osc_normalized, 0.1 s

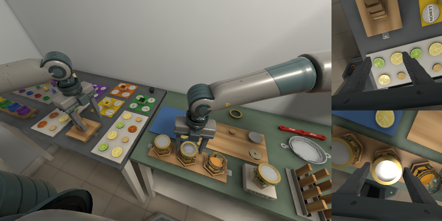R 422 35 88, 0 0 -100, 19 -98 0, 79. L 379 467 130, 0 0 -100, 99 -11 0, 74. Base. Head 20 45. Camera 131 31 584, 66 24 -71, 34 -94 0

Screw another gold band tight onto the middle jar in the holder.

[0.002, -0.002, 0.005, 0.000, 0.000, 0.289, -0.24, 0.000, 0.000, 0.000, 0.000, 0.000, 0.000, -0.15, 0.000, 0.000, 0.000, 0.000, 0.000]
